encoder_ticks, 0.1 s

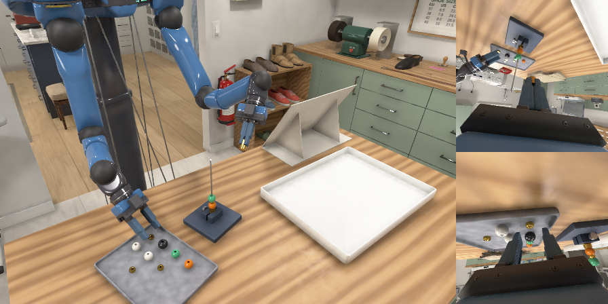R joints 21 0 102 24 -66 -36, 561 -309 40, 66 15 -73, -22 98 0, 42. L joints -4 33 90 43 -96 -50, 653 26 242, 27 -69 -67, 93 36 0, 5. Torso joints 733. Base. Camera 1186 -654 730, -57 64 -52, 75 66 0
2285,2049,3206,2323,1295,1638,42,2004,2420,3072,2532,960,1478,5,733,0,0,2048

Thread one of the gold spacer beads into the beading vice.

2283,2050,3178,2327,1321,1628,11,2004,2419,3074,2532,959,1479,0,733,0,0,2048
